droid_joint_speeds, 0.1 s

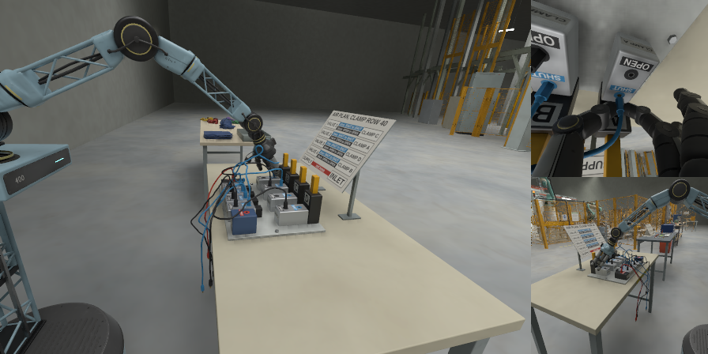R joints -7 55 9 73 1 21 -96, 1000 233 961, 48 22 -85, -29 95 8, 6, tips 0 -15 175, 30 95 177, 0 14 177, -30 102 174. Torso joints 550. Base. Camera 681 -839 1309, 24 92 -32, 97 -23 5

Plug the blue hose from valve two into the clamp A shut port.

[-0.01, 0.08, 0.00, -0.05, -0.01, -0.03, 0.00, 1.00, 0.000, 0.000, 0.000, 0.000, 0.000, 0.000, 0.000, 0.000, 0.000, 0.000, 0.000, 0.000, 0.000, 0.000, 0.000, 0.00]
